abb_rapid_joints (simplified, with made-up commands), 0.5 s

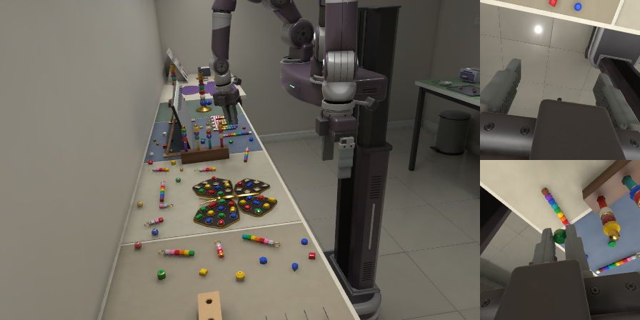R joints -10 32 31 109 -2 18 -46, 337 -142 175, -16 -4 -99, 83 -54 -11, 16. L joints 71 22 26 114 0 18 -71, 162 492 240, 0 0 -100, 0 -100 0, 94. Torso joints 861. Base. Camera 470 1239 599, -10 -91 -40, -99 14 -6
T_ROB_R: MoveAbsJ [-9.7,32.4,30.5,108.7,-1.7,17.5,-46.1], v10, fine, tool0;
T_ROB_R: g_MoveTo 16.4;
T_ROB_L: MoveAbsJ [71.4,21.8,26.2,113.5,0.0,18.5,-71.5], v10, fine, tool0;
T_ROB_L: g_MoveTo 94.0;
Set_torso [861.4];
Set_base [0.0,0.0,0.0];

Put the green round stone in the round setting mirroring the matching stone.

T_ROB_R: MoveAbsJ [-26.9,49.6,28.0,89.4,-0.3,15.4,-34.7], v300, fine, tool0;
T_ROB_R: g_MoveTo 0.0;
T_ROB_L: MoveAbsJ [71.4,21.8,26.2,113.5,0.2,18.5,-71.6], v10, fine, tool0;
